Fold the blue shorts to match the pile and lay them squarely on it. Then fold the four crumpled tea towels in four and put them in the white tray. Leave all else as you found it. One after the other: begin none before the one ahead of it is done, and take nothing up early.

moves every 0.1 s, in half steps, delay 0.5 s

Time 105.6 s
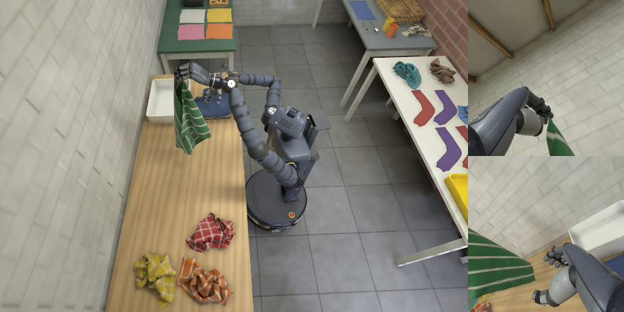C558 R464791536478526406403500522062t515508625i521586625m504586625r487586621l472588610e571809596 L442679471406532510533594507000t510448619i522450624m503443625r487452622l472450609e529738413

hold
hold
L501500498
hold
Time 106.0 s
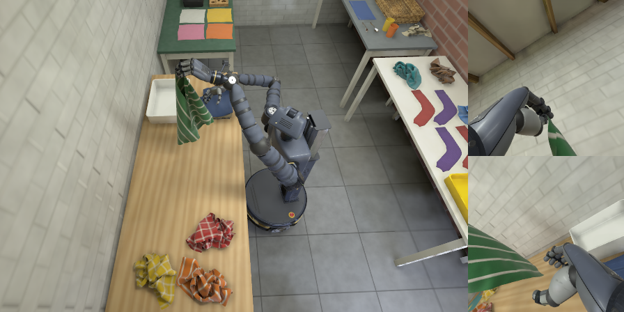C558 R464791535479526406402500522062t515508625i521586625m504586625r487586621l472588610e570809596 L442678471405531511532595508000t510448619i522450624m503443625r487452622l472450609e529738414

hold
hold
hold
hold
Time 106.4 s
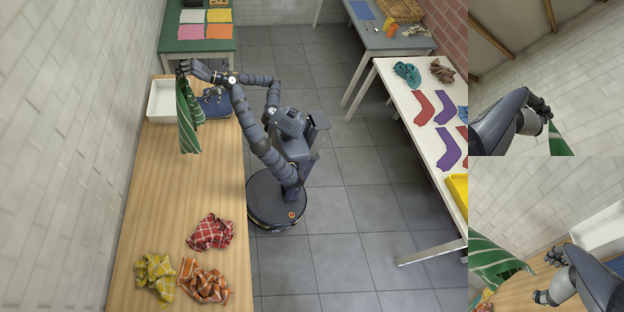C558 R464791535479526406402500522062t515508625i521586625m504586625r487586621l472588610e570809596 L442678471406531511532595508000t510448619i522450624m503443625r487452622l472450609e529738414

hold
hold
hold
hold
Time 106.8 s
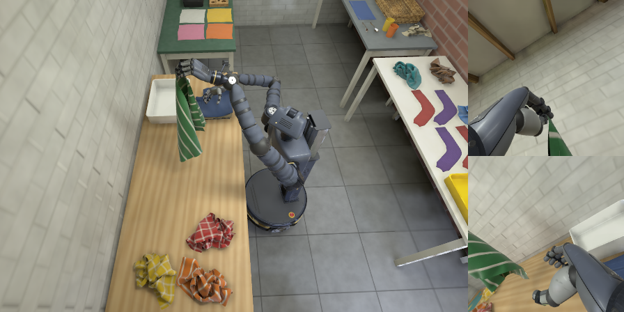C558 R464791535479526406402500522062t515508625i521586625m504586625r487586621l472588610e570809596 L442678471406531511532595508000t510448619i522450624m503443625r487452622l472450609e529738414

hold
hold
hold
hold
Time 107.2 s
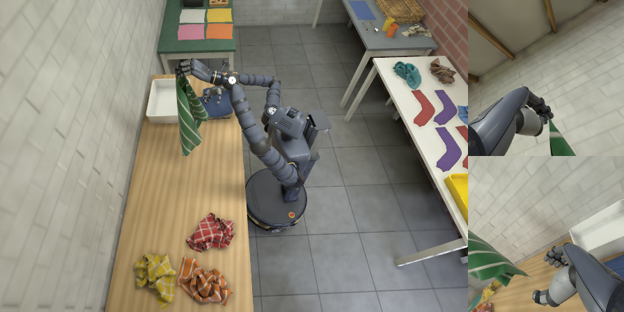C558 R464791535479526406402500522062t515508625i521586625m504586625r487586621l472588610e570809596 L442678471406531511532595508000t510448619i522450624m503443625r487452622l472450609e529738414

hold
hold
hold
hold
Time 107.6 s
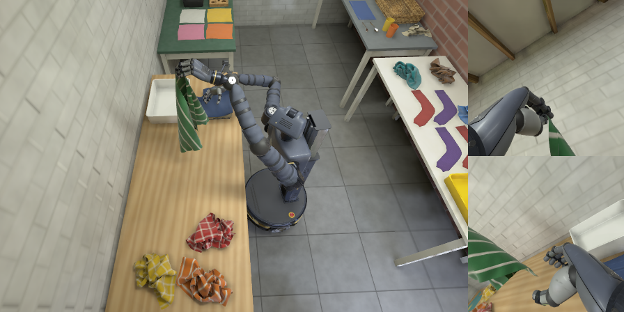C558 R464791535479526406402500522062t515508625i521586625m504586625r487586621l472588610e570809596 L442678471406531511532595508000t510448619i522450624m503443625r487452622l472450609e529738414

hold
hold
hold
hold
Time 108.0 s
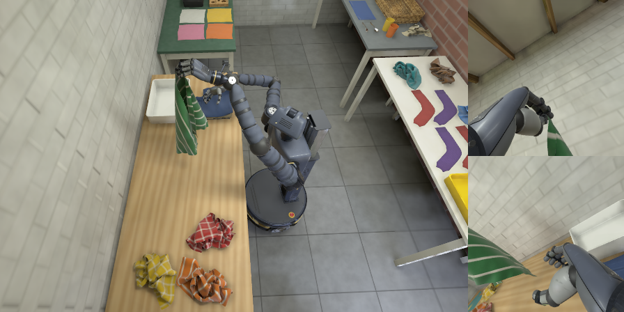C558 R464791535479526406402500522062t515508625i521586625m504586625r487586621l472588610e570809596 L442678471406531511532595508000t510448619i522450624m503443625r487452622l472450609e529738414

hold
hold
hold
hold
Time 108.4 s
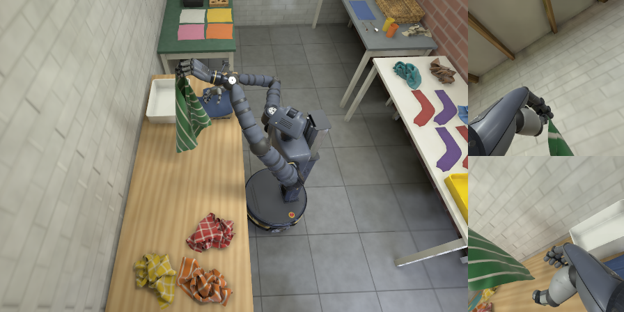C558 R464791535479526406402500522062t515508625i521586625m504586625r487586621l472588610e570809596 L442678471406531511532595508000t510448619i522450624m503443625r487452622l472450609e529738414

hold
hold
hold
hold
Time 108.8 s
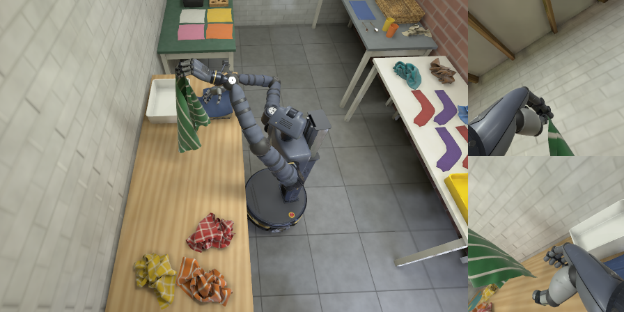C558 R464791535479526406402500522062t515508625i521586625m504586625r487586621l472588610e570809596 L442678471406531511532595508000t510448619i522450624m503443625r487452622l472450609e529738414

hold
hold
hold
hold
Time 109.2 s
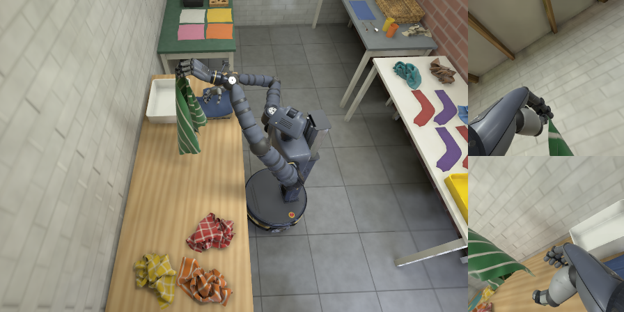C558 R464791535479526406402500522062t515508625i521586625m504586625r487586621l472588610e570809596 L442678471406531511532595508000t510448619i522450624m503443625r487452622l472450609e529738414

hold
hold
hold
hold
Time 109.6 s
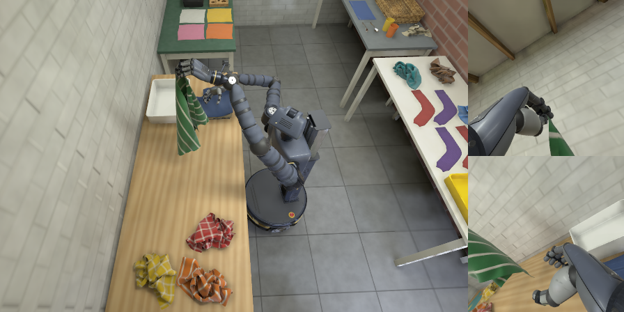C558 R464791535479526406402500522062t515508625i521586625m504586625r487586621l472588610e570809596 L442678471406531511532595508000t510448619i522450624m503443625r487452622l472450609e529738414

hold
hold
hold
hold
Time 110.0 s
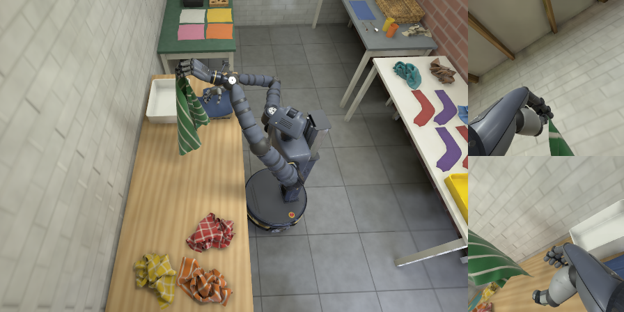C558 R464791535479526406402500522062t515508625i521586625m504586625r487586621l472588610e570809596 L442678471406531511532595508000t510448619i522450624m503443625r487452622l472450609e529738414

hold
hold
hold
hold
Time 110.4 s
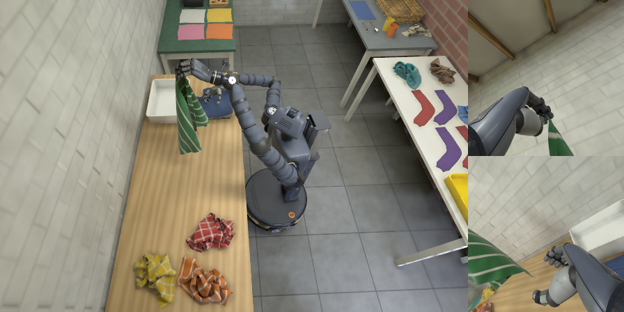C558 R464791535479526406402500522062t515508625i521586625m504586625r487586621l472588610e570809596 L442678471406531511532595508000t510448619i522450624m503443625r487452622l472450609e529738414

hold
hold
hold
hold
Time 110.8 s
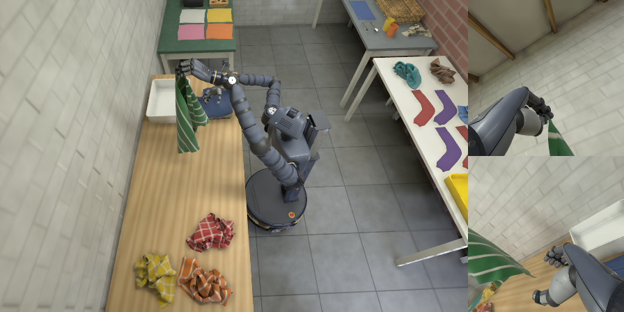C558 R464791535479526406402500522062t515508625i521586625m504586625r487586621l472588610e570809596 L442678471406531511532595508000t510448619i522450624m503443625r487452622l472450609e529738414

hold
hold
hold
hold
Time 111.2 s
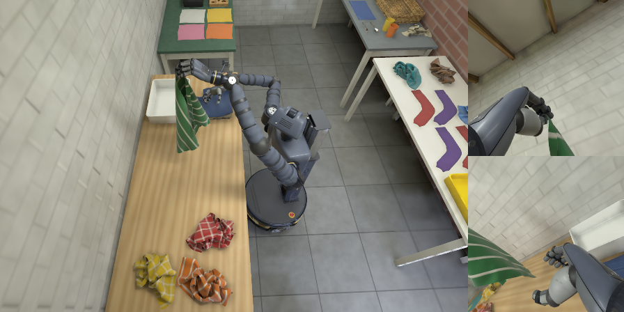C558 R464791535479526406402500522062t515508625i521586625m504586625r487586621l472588610e570809596 L442678471406531511532595508000t510448619i522450624m503443625r487452622l472450609e529738414

hold
hold
hold
hold
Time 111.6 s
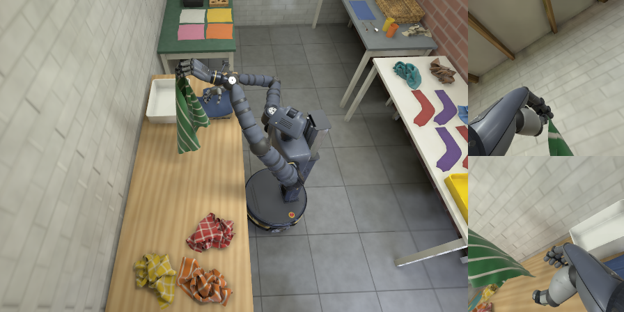C558 R464791535479526406402500522062t515508625i521586625m504586625r487586621l472588610e570809596 L442678471406531511532595508000t510448619i522450624m503443625r487452622l472450609e529738414

hold
hold
hold
hold
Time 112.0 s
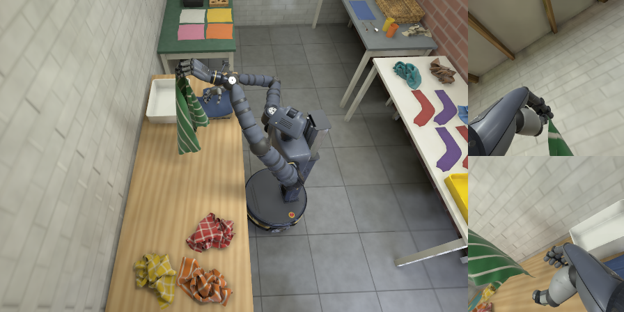C558 R464791535479526406402500522062t515508625i521586625m504586625r487586621l472588610e570809596 L442678471406531511532595508000t510448619i522450624m503443625r487452622l472450609e529738414

hold
hold
hold
hold
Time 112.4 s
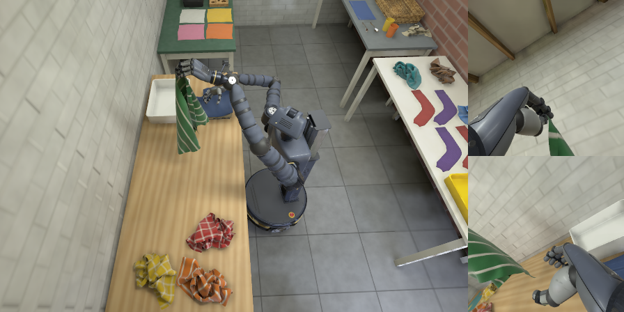C558 R464791535479526406402500522062t515508625i521586625m504586625r487586621l472588610e570809596 L442678471406531511532595508000t510448619i522450624m503443625r487452622l472450609e529738414

hold
hold
hold
hold
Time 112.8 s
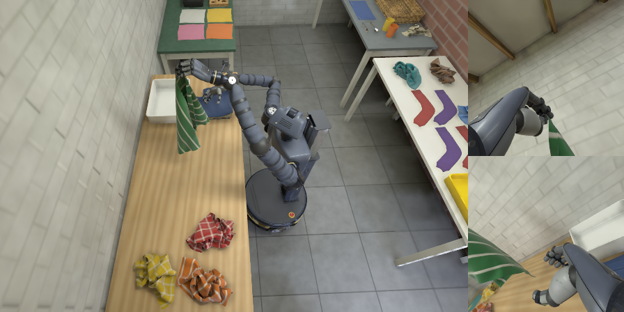C558 R464791535479526406402500522062t515508625i521586625m504586625r487586621l472588610e570809596 L442678471406531511532595508000t510448619i522450624m503443625r487452622l472450609e529738414

hold
hold
hold
hold
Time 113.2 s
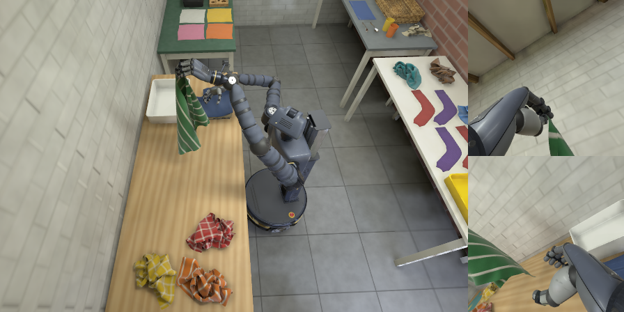C558 R464791535479526406402500522062t515508625i521586625m504586625r487586621l472588610e570809596 L442678471406531511532595508000t510448619i522450624m503443625r487452622l472450609e529738414

hold
hold
hold
hold
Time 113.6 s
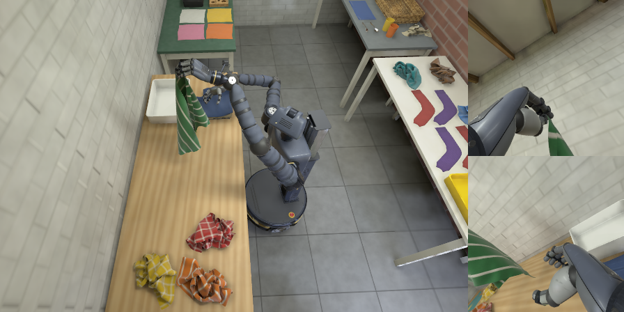C558 R464791535479526406402500522062t515508625i521586625m504586625r487586621l472588610e570809596 L442678471406531511532595508000t510448619i522450624m503443625r487452622l472450609e529738414

Re503492499 Le496492491
R500502500e505486498 Le495486484
Re507484499 Le494482481
Re507484499 L501502498e493482479
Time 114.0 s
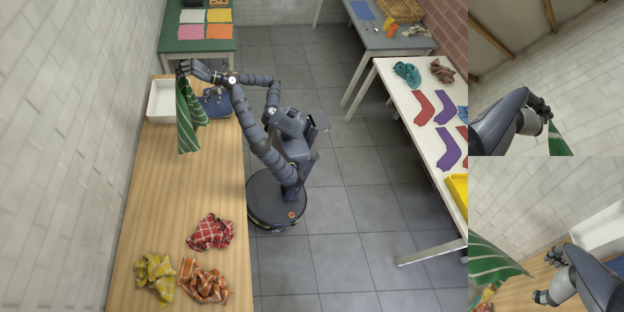C558 R464791535479526406402500522062t515508625i521586625m504586625r487586621l472588610e570809596 L442678471406531511532595508000t510448619i522450624m503443625r487452622l472450609e529738414

Re507480499 Le492478476
Re508476497 Le492474476
Re508474497 Le492472476
Re508472497 Le490470475
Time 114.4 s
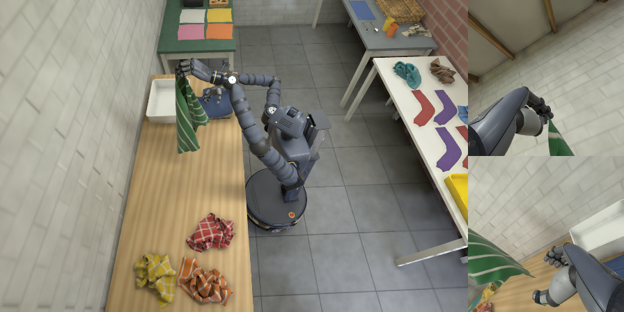C558 R464791535479526406402500522062t515508625i521586625m504586625r487586621l472588610e571806596 L442678471405531511532595508000t510448619i522450624m503443625r487452622l472450609e529736411

Re508470497 Le490468475
Re508468497 Le489466477
Re506468496 L500502500e491466478
Re505470498 Le490468479
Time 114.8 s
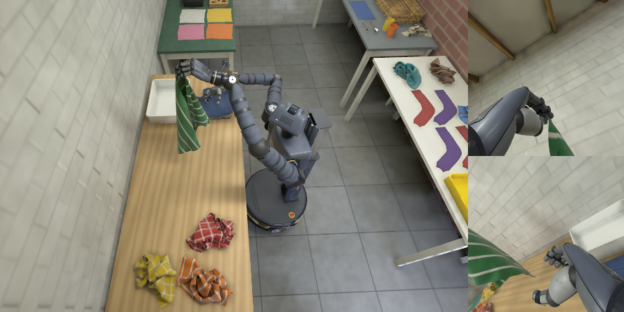C558 R464791535479526406402500522062t515508625i521586625m504586625r487586621l472588610e573802596 L442678471405531511532595508000t510448619i522450624m503443625r487452622l472450609e527730406

Re505470498 Le491470482
Re504472497 Le490470484
Re504472497 Le490470484
Re504472497 Le489468486
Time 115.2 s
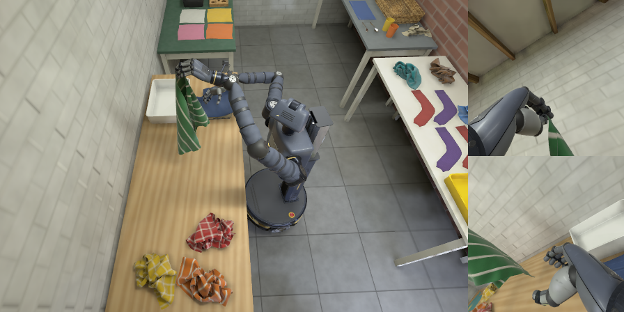C558 R464791535479526406402500522062t515508625i521586625m504586625r487586621l472588610e575795595 L442678471405531511531595508000t510448619i522450624m503443625r487452622l472450609e525723401

Re504472497 Le491468487
Re502472496 Le491470487
Re502474496 Le490470488
Re502474496 Le490468488
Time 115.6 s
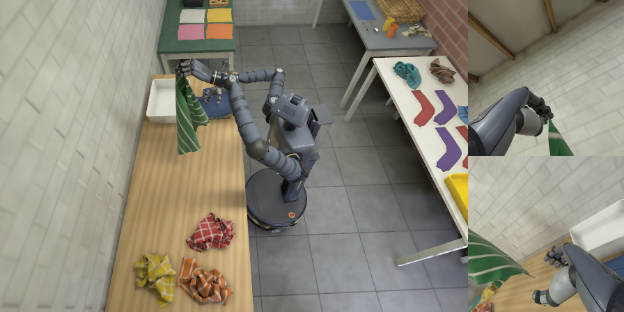C558 R464791535479526406402500522062t515508625i521586625m504586625r487586621l472588610e576789595 L442678471405531511531595508000t510448619i522450624m503443625r487452622l472450609e523717397

Re500474496 Le492468489
Re500476496 L500498500e491470491
Re500478496 Le490470493
R500498500e500480496 Le492472494
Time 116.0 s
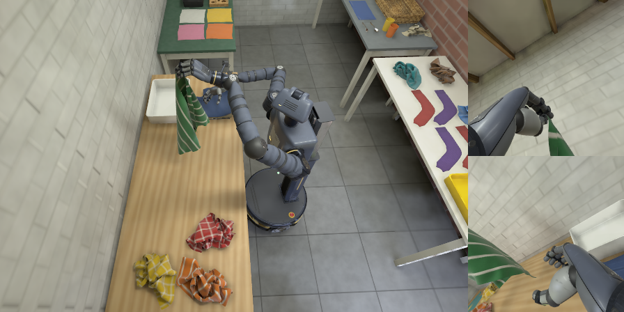C558 R464791535479526406402500522062t515508625i521586625m504586625r487586621l472588610e576783594 L442678471405531511531595508000t510448619i522450624m503443625r487452622l472450609e521710394

Re499484497 Le494478495
Re499488497 Le495484497
hold
Re501492498 Le498490499
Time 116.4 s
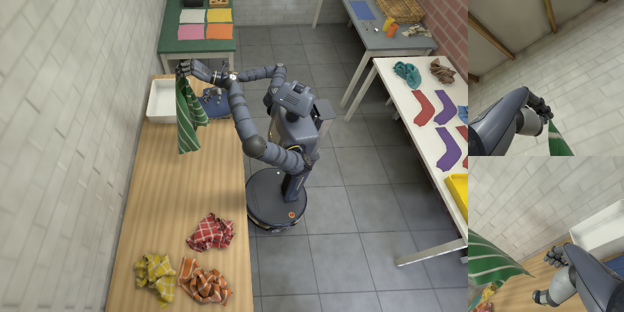C558 R464791535479526406402500522062t515508625i521586625m504586625r487586621l472588610e576778593 L442678471405531511532595508000t510448619i522450624m503443625r487452622l472450609e519704391

L500498500
hold
hold
hold
